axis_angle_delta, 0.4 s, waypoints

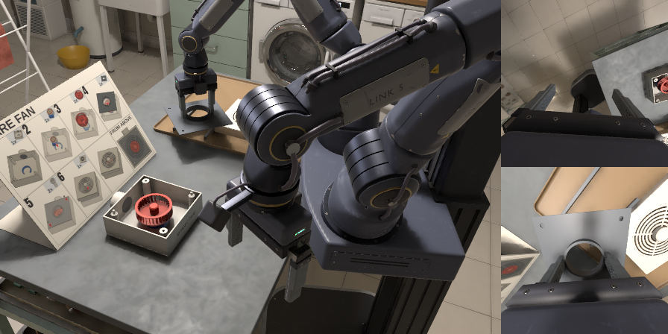R 479 -313 106, 0 0 -100, -87 -49 0, 75. L 250 423 322, 0 0 -100, 70 -71 0, 110. Base. Camera 249 834 805, 4 -79 -61, -100 -8 4

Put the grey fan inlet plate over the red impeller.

right position: 1.4 15.1 0.4; rotation: 0.01 0.01 -1.00 21.1; gripper: 6.5
left position: 0.0 0.1 0.0
base: 0.0 0.0 0.0
